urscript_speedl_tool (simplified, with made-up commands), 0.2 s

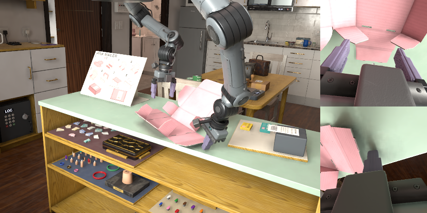R 202 492 1052, -20 90 38, 42 43 -80, 0. L 28 383 1403, -6 100 3, -89 -4 -46, 94. Base. Camera 509, 1 30 95, 100 -4 0

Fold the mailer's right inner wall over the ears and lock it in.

right: speedl(in_tool([0.000, 0.000, 0.000, 0.00, 0.00, 0.00]), a=5)
right: rq_move(255)
left: speedl(in_tool([-0.012, 0.078, 0.093, -0.24, 0.02, -0.03]), a=5)
left: rq_move(1)
set_base([0.000, 0.000, 0.00])
